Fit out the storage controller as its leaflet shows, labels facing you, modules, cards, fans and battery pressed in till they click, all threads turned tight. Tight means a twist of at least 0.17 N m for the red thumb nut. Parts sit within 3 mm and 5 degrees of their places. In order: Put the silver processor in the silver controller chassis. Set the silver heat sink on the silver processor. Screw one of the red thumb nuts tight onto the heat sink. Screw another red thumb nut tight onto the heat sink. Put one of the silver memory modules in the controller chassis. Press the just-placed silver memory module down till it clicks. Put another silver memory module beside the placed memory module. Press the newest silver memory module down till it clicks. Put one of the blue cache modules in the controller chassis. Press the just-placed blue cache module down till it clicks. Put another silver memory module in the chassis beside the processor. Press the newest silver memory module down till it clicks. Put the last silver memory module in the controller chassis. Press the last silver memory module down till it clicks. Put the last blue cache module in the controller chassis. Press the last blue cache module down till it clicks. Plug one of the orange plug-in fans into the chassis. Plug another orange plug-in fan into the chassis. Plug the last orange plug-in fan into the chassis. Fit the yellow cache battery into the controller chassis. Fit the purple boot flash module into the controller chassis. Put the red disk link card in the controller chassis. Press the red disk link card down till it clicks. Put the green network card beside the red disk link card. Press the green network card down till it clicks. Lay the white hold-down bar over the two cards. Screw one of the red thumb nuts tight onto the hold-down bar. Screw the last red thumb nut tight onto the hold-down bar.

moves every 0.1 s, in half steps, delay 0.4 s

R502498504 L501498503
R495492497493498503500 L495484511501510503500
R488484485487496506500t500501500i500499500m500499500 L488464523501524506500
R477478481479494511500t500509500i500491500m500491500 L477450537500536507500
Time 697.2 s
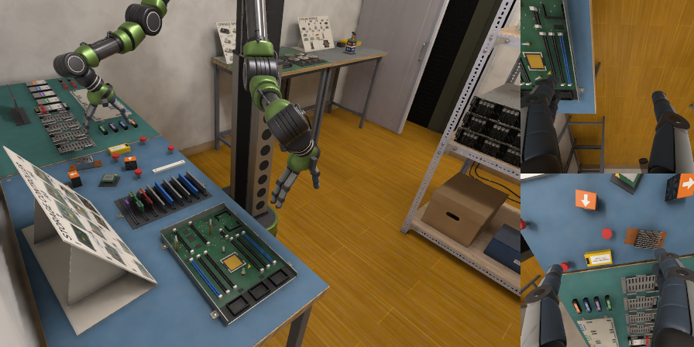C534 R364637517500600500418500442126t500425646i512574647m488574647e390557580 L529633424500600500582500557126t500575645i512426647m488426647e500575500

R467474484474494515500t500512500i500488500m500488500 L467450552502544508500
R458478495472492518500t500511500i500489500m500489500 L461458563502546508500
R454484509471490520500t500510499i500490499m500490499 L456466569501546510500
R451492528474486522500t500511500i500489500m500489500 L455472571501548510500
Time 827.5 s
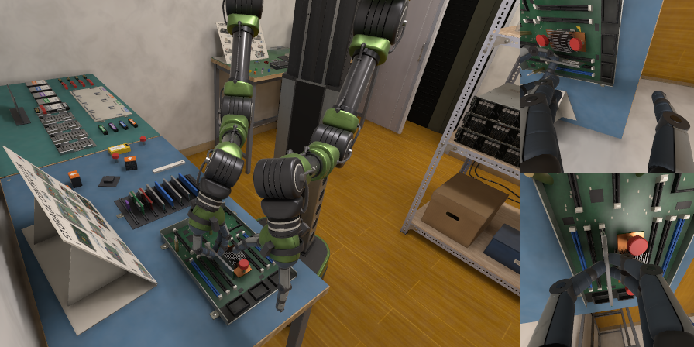C534 R475660391515599496577491563000t500491644i512508646m488508647e483605492 L503638359473596512558526423126t500575645i512426647m488426647e550602439

R498508506
hold
hold
hold
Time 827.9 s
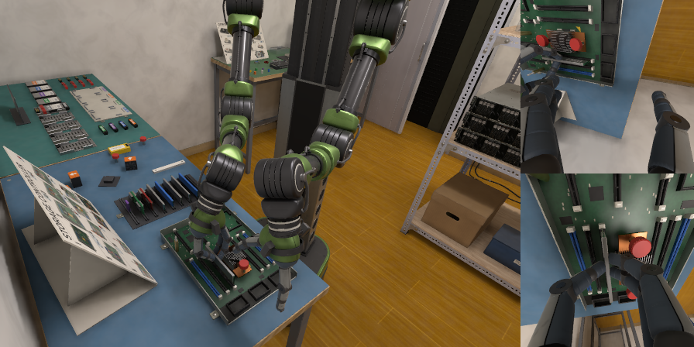C534 R475662391515599496577491563000t500491644i512508646m488508647e484605491 L503638358473596512558526423126t500575645i512426647m488426647e550602439

R496496507
R496486507
R496470507
R500458504
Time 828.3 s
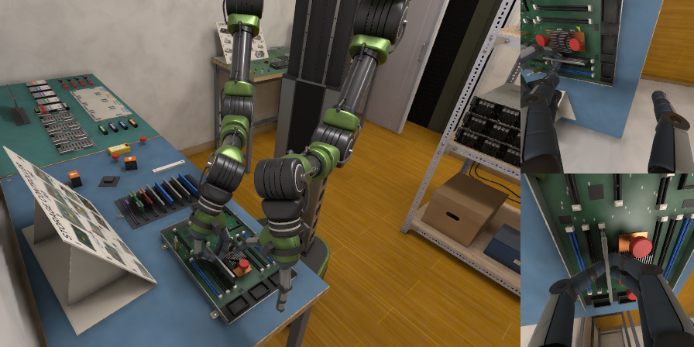C534 R476662391515599496577491563000t500491644i512508646m488508647e484605491 L503638358473596512558526423126t500575645i512426647m488426647e550602439

R501472503
R501494503
hold
R499506502
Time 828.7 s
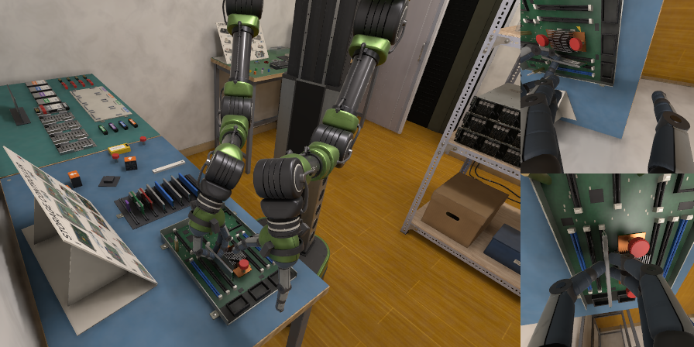C534 R475660392515599496577491563000t500491644i512509646m488508646e483605492 L503638358473596512558526423126t500575645i512426647m488426647e550602439

hold
hold
R501498503
hold
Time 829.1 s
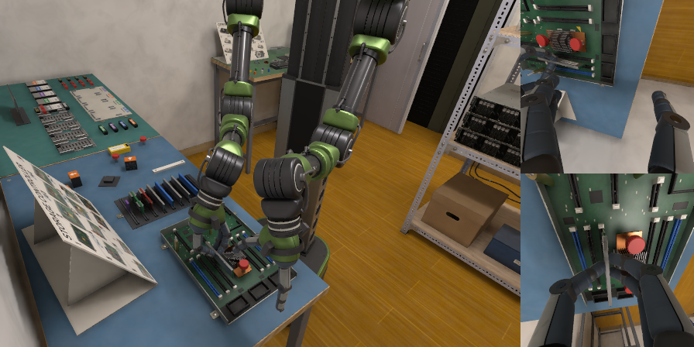C534 R475658392515599496577491563000t500491644i512509646m488508646e483605492 L503638359473596512558526423126t500575645i512426647m488426647e550602439

hold
R502502504497498501500
R503508502496496500500
R503514502
R502516501
R501516503
R501516503
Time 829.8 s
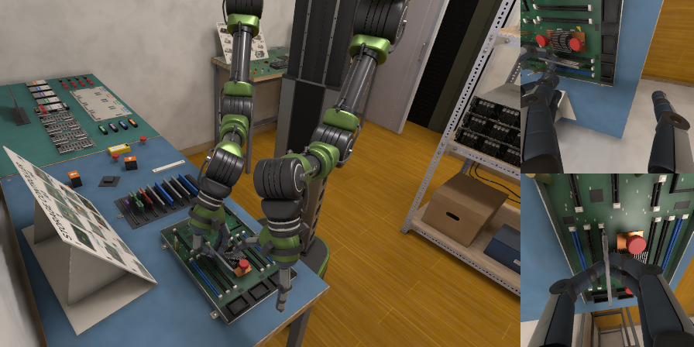C534 R475659392515599496577491564000t500491644i512509646m488508646e484605492 L503638358473596512558526423126t500575645i512426647m488426647e550602439

R501512503
R501508503
hold
R501502503
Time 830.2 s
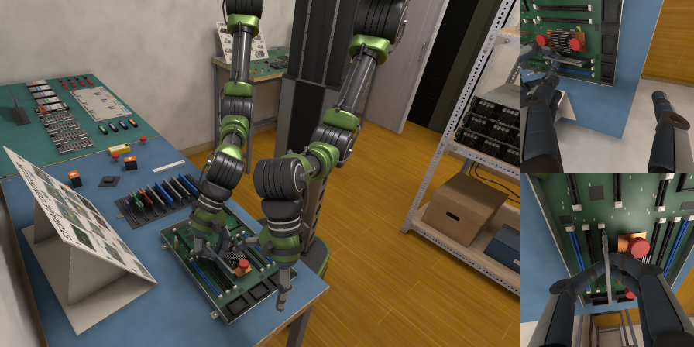C534 R476662391515599495576492565000t500491644i512509646m488508646e484606493 L503638359473596512558526423126t500575645i512426647m488426647e550602439

hold
hold
R501508503
R501510503
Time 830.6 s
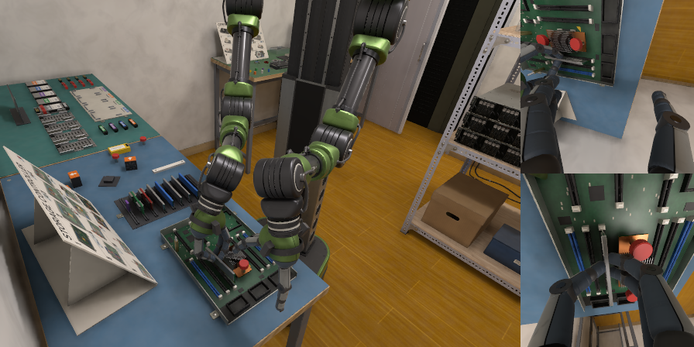C534 R476663392515599495576492565000t500491644i512508646m488508646e484606493 L503638359473596512558526423126t500575645i512426647m488426647e550602439

R501512503
hold
hold
hold
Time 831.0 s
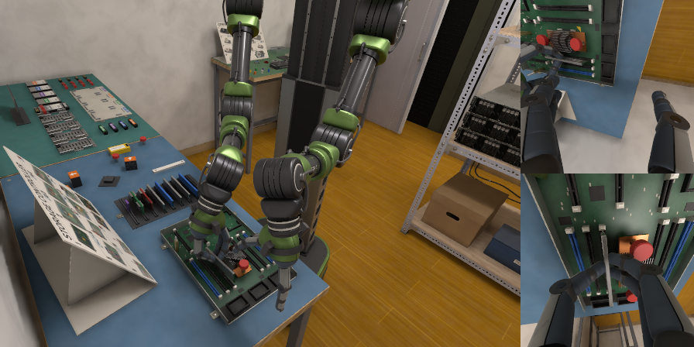C534 R475663391515599495576492565000t500491644i512508646m488508646e484606493 L503638359473596512558526423126t500575645i512426647m488426647e550602439

R502512504
R502514504
hold
hold
